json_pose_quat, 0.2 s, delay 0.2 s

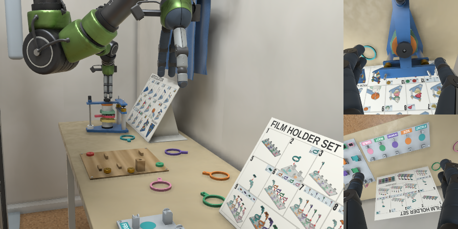R 301 -469 402, 0 1 -100, 14 99 0, 126, tips 0 -75 146, 12 74 147, -12 74 147. L 378 633 184, 0 -2 -100, 20 98 -2, 121, tips 0 70 146, 12 -68 147, -12 -68 147. Base. Camera 48 -1145 481, 34 91 -22, 94 -34 3
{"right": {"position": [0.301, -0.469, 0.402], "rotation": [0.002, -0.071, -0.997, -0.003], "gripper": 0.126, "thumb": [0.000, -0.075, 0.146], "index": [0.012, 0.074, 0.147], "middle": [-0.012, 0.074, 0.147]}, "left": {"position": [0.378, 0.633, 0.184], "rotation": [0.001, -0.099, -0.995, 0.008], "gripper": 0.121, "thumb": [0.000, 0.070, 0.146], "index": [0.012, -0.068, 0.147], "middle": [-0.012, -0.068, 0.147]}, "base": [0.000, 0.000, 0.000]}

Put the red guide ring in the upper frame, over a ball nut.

{"right": {"position": [0.302, -0.469, 0.401]}, "left": {"position": [0.402, 0.546, 0.192], "rotation": [0.002, 0.106, -0.994, 0.006], "gripper": 0.088, "thumb": [0.000, 0.052, 0.146], "index": [0.012, -0.050, 0.147], "middle": [-0.012, -0.050, 0.147]}}
